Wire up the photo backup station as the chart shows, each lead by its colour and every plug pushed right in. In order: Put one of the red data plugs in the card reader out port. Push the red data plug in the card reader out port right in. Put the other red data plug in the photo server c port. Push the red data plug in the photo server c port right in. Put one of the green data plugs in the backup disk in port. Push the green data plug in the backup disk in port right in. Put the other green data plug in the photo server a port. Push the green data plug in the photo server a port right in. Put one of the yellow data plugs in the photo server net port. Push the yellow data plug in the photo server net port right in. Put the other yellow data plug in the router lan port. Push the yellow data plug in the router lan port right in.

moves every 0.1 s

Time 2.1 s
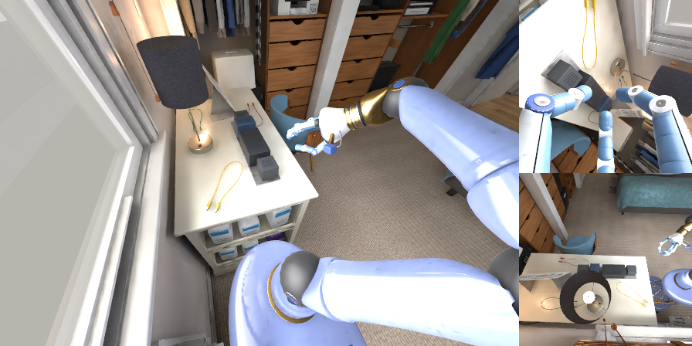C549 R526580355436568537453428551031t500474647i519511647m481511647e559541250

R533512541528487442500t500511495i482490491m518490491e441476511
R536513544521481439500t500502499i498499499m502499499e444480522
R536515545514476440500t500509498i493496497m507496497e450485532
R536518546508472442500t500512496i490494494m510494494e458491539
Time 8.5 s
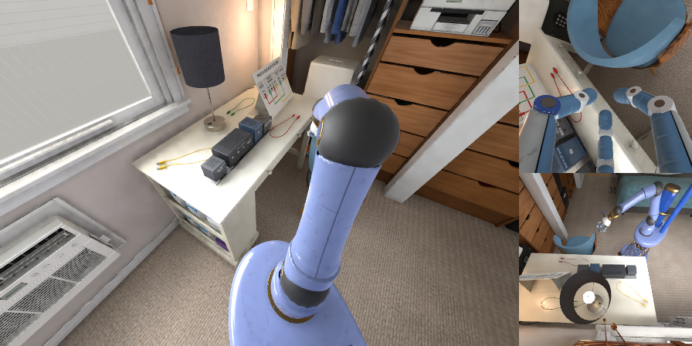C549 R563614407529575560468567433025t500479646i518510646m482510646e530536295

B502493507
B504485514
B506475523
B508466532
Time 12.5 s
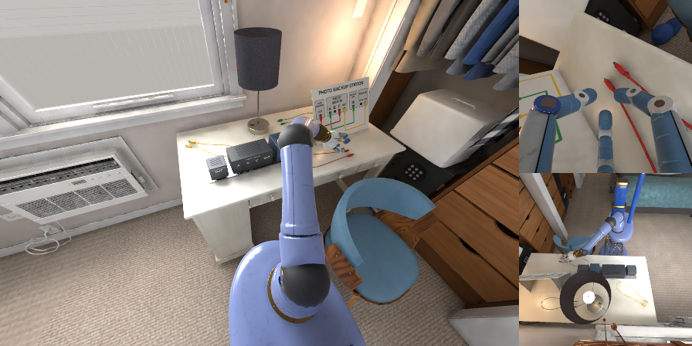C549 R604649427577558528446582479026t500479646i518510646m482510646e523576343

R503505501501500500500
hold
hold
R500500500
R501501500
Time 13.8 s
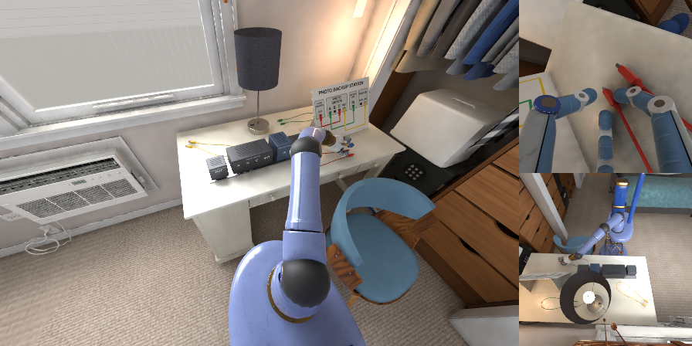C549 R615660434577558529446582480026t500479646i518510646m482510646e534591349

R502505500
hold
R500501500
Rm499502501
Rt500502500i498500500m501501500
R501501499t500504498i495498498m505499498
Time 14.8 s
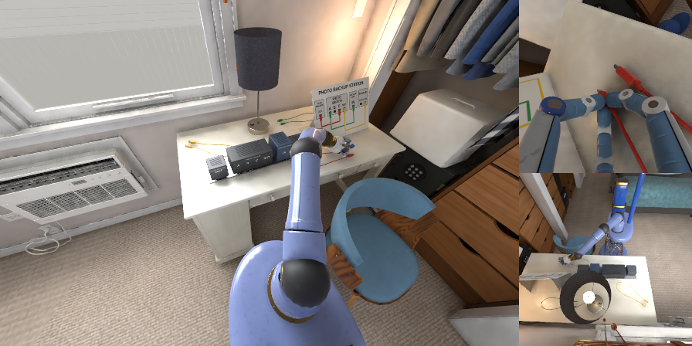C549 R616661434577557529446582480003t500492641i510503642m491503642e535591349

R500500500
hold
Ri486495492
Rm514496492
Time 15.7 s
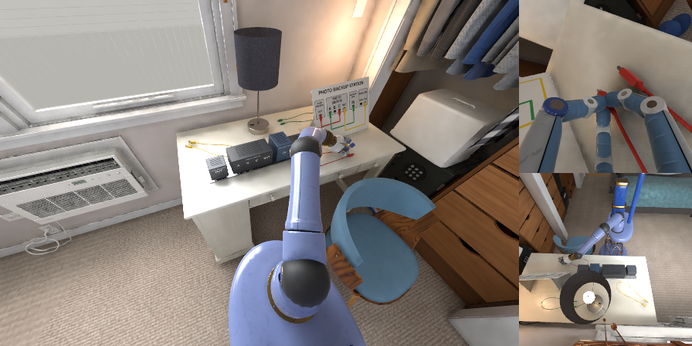C549 R615658433577557530447582479001t500493641i510502642m491502642e534590348

R481474492497496495500i485496492
R468476486496493491500e453474492
R459476483495491489500t500503499e441477489
R456478482495491488500m515497492e439483486
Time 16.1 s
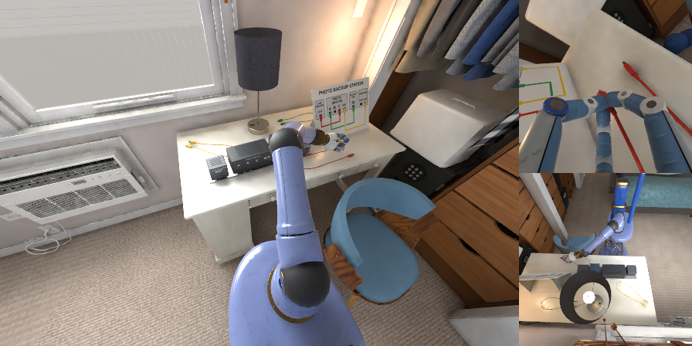C549 R604649429579550535459586471001t500493641i509502642m491502642e518580345

R456480481494491487500e439490483
R454482481494490487500
R453485481494490487500
R453487481494490486500
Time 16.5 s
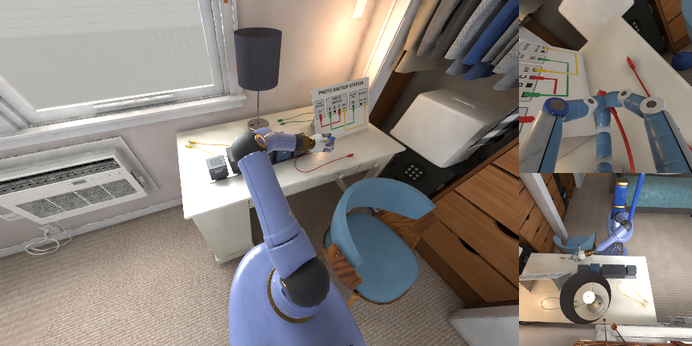C549 R582641419581537545483589458001t500493641i509502643m491502642e491578336

R453488481494490486500
R452489480494490486500i485497491
R452491480494490486500
R452493480495490486500e449529461
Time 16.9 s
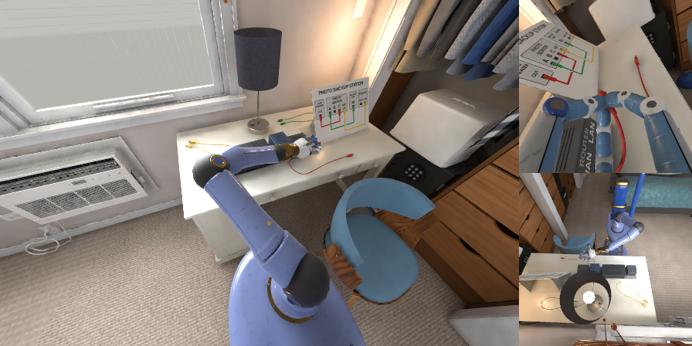C549 R562637411580525555508586449001t500493641i509502642m491502642e467585323

R452494481494490486500e454531458
R452495481494489486500e461529456
R452496480494489486500e467524453
R453497480494490486500e474520454
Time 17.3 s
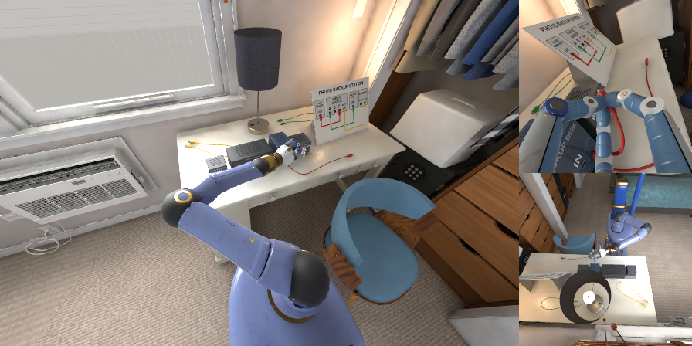C549 R542634402574515566533577446001t500493641i509502642m491502642e450598303

R454498480495490486500e480513454
R453499480495489486500e484508453
R453500480494489487500e488505453
R453501480494489486500i484497491m516497492
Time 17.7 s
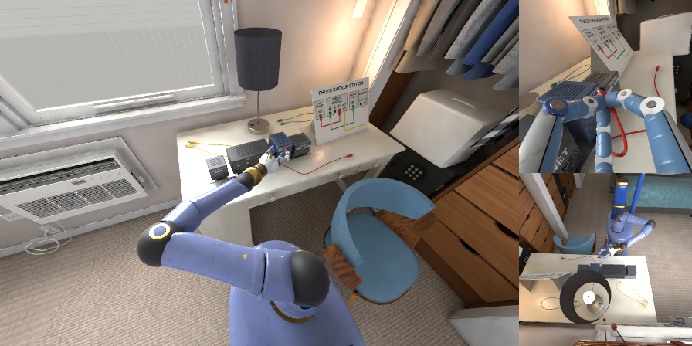C549 R525634394565508575554566447001t500493641i509502642m491502642e442602283

R453501480494490486500
R454501481494490487500
R454503481494489487500m516497491
R453505480494489486500
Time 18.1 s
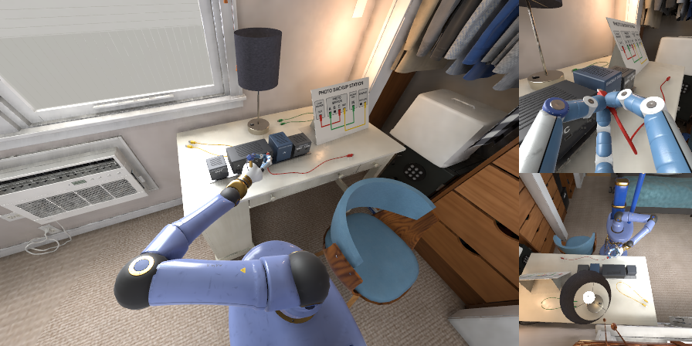C549 R502634385551502586576546453001t500493641i509503643m491502643e441600264

R453506480494490486500
R455507481494490487500m516498491e506494468
R454508481494489487500
R454509481494489487500
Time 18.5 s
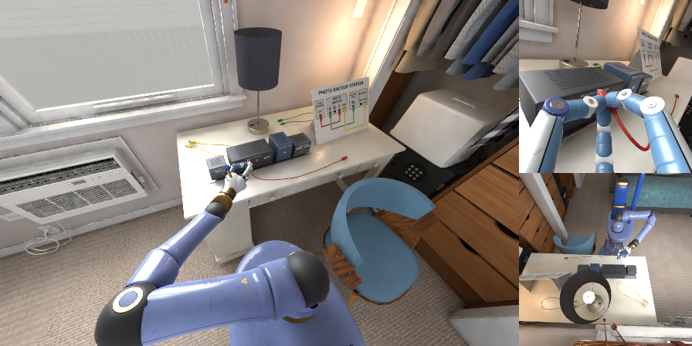C549 R484637377539501592588528462001t500493641i509503643m491503643e444597250

R455512482494490487500
R456515482494490487500
R458516483495490488500
R460516484495490489500e505502484
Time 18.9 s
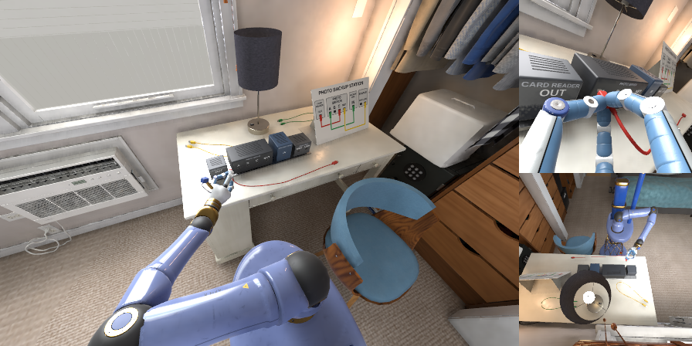C549 R465643369525502597596508475001t500493641i509503643m491503643e447595242

R468513487496492491500
R477509492497495494500
R486508498498497497500
R491508502499498498500
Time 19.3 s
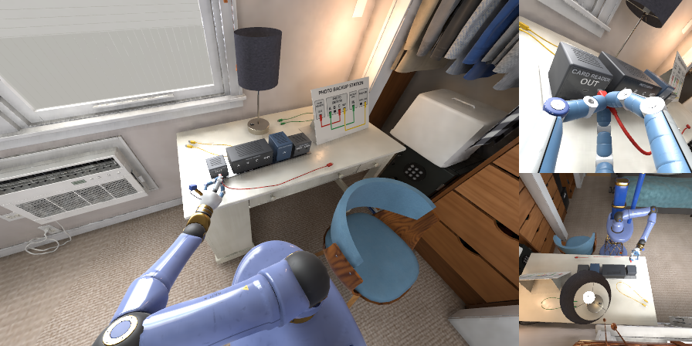C549 R454648365517505598598497483001t500493641i509503643m491503643e448595239

R495508505
R496508507499499500500i484498491m517498490
R498506506
hold
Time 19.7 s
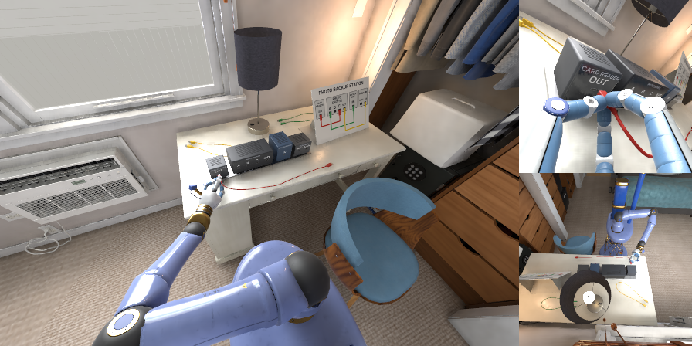C549 R452651367516505599599496484001t500494641i510503643m491503642e446598241

Rt500502499
hold
hold
R501505501500502500500
R501509503500503500500i483497490
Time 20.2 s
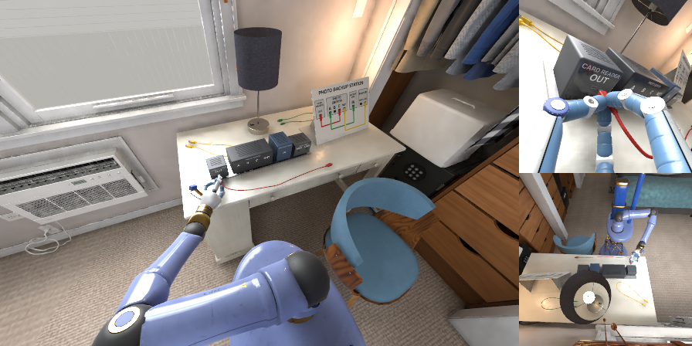C549 R452652368518506598598496483001t500494641i510503643m491503642e446598242

R500507505
R499503504500501500500
R499501502
R500500501
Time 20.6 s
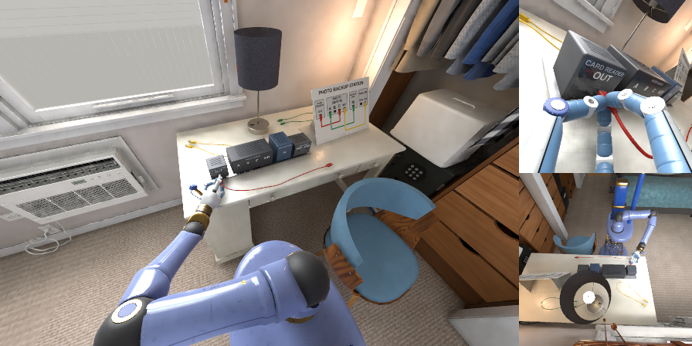C549 R452654369519505598598496481001t500494641i510503643m491503642e445599245

hold
hold
R500500502
R499500503500499500500
R499500503t500501499
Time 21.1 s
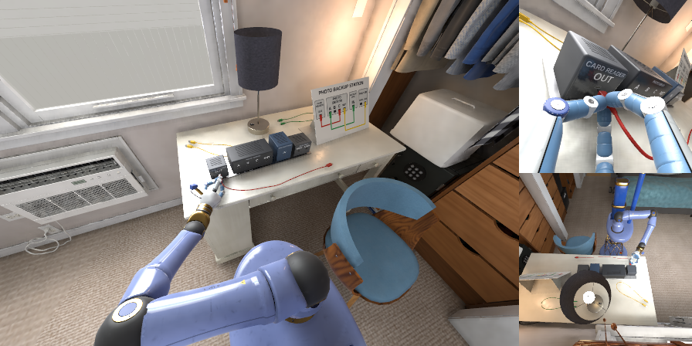C549 R452654370519506598598496482001t500494641i510503643m491503642e445600245

R499499502
R499499503
R499500503
R499500502
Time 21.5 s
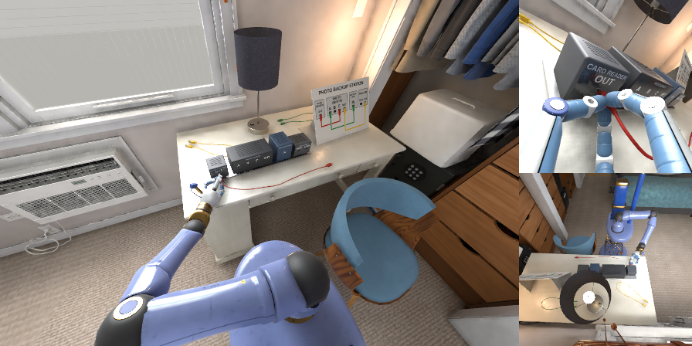C549 R452654371518506598598496482001t500493641i510503643m491503642e445600246

R499500502
R499500502
R499500502
R499500502t500501500
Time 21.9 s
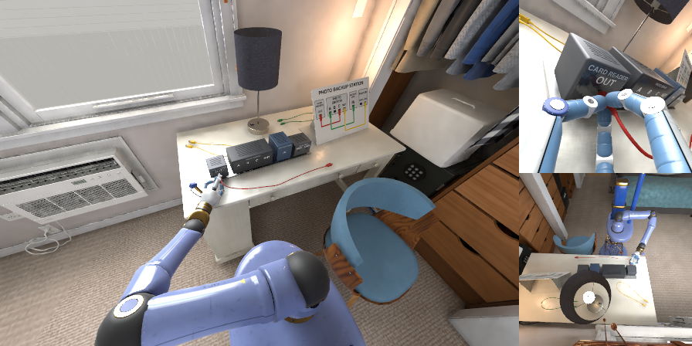C549 R451654372518505598598496482001t500493641i509503643m491503642e444600247

R499500503m517497490
hold
hold
R499500503i482497490
R499500504
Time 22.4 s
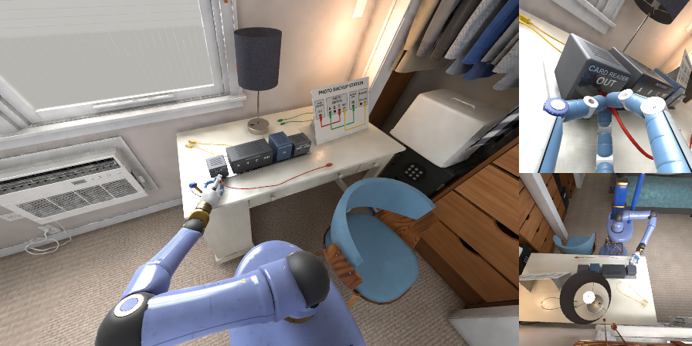C549 R451654372518505598598496482001t500494641i509504643m491504642e444600247

hold
R499500504
hold
Ri483496490
hold
R500500502
R501500500
R502501500
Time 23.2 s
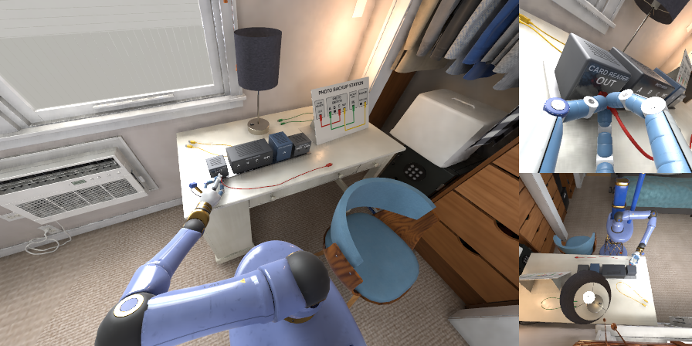C549 R451654372518506598598496482001t500494641i509504643m491504642e444600247

Rm518497490
hold
R500500502
R500500503
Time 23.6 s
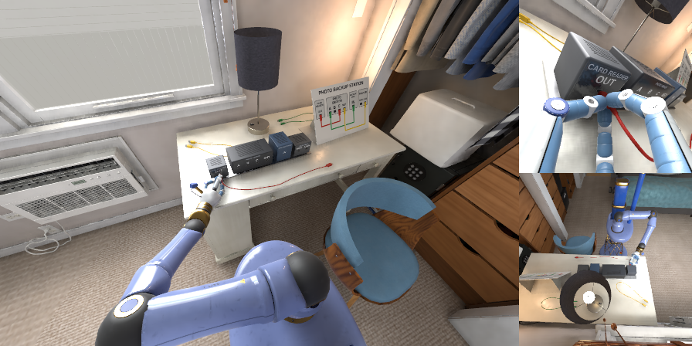C549 R452654372518506598598496482002t500494641i509504643m491504642e444600247

R499500503
hold
hold
hold
R500500503
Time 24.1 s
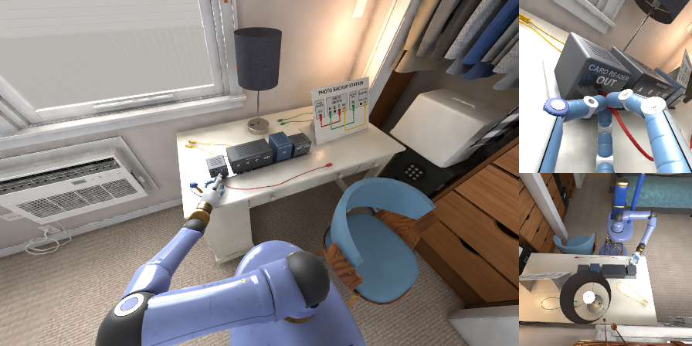C549 R451654372518505598598496482001t500494641i509504643m491504642e444600247

R499500504
hold
R500500503
hold
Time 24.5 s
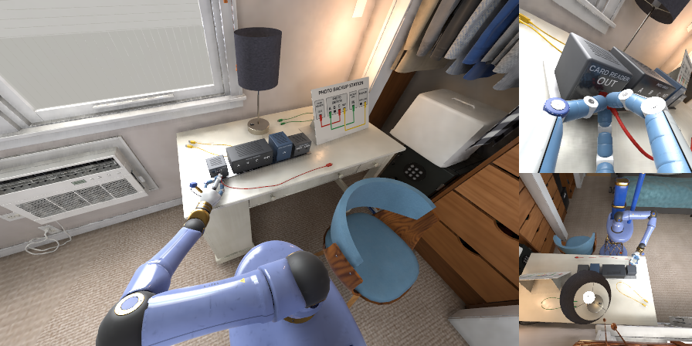C549 R451654373518506598598496482001t500494641i509504642m491504642e444600247

hold
R500500504
R499500505
R499500506
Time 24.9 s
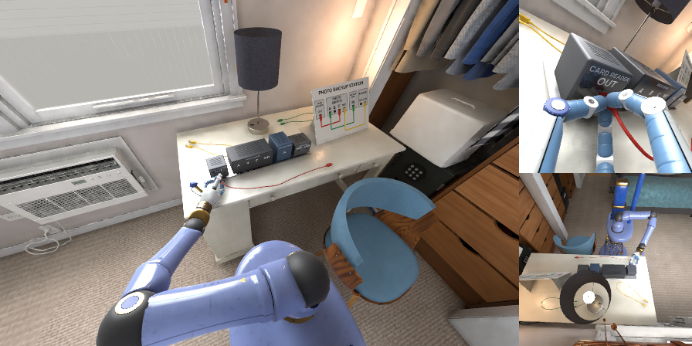C549 R451654373518506598598496482001t500494641i509504642m491504642e444601248

R499500506t500499501
Ri482496490e499504500
hold
hold
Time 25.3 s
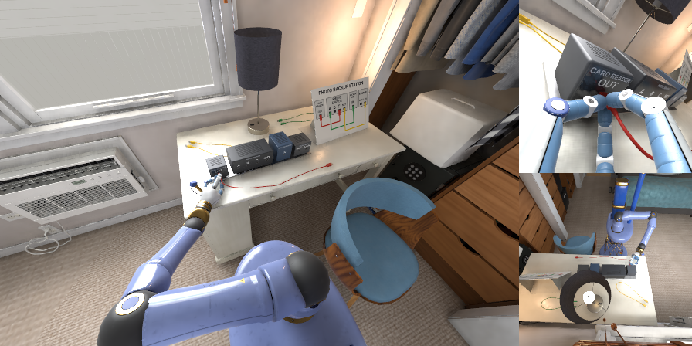C549 R451654374518506598598496482002t500493642i509504642m491504642e444601248

R500500502t500504497i479494486m521494486
R501500501t500506496i480492487m519492487
R501499501t500502499i493498496m507498496
R501498499500500501500t500498501i500501500m500501500
R504498493499500504500t500497501i501502500m499502500
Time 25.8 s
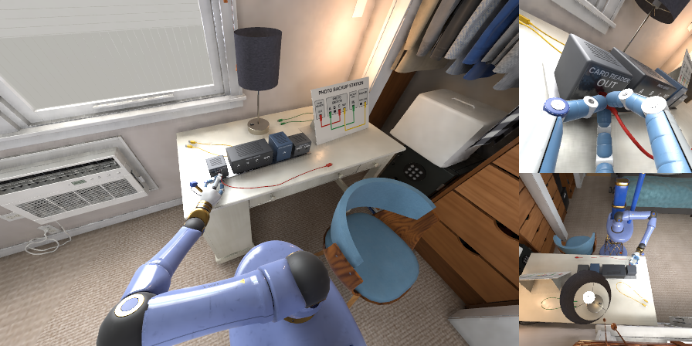C549 R451654373518506598598497482004t500493642i511504643m490504643e444601247

R507499486497500508500t500497501i501502500m499502500
R506498486495500513500i501501500
R504498492494501516500t500495502i503502502m498502502
R503499497493501518500t500492503i504503503m496503503
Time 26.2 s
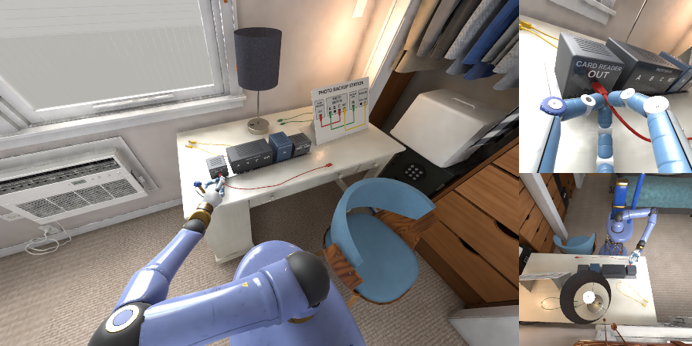C549 R453654368516517597597515481009t500489643i512506644m489506643e447595243

R502499500493500518500t500492503i504504503m495504503e505489494
R501498501494500518500t500494502i504503502m495503502
R501498501494500518500i503502501
R501498501493500518500t500498501m498501501
